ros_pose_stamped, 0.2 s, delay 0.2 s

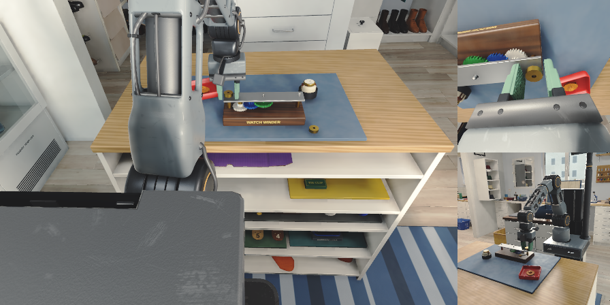R 479 -57 88, 0 0 -100, -6 100 0, 34. Base. Camera -208 -115 503, 73 7 -68, 5 -100 -5
pose: {position: {x: 0.4789, y: -0.0573, z: 0.0879}, orientation: {x: -0.028, y: 1.000, z: 0.002, w: 0.002}}
gripper: {position: 0.0343}
base: {forward: 0.0000, left: 0.0000, turn_left: 0.000}

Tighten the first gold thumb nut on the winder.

pose: {position: {x: 0.4789, y: -0.0572, z: 0.0873}, orientation: {x: -0.489, y: 0.872, z: -0.001, w: 0.001}}
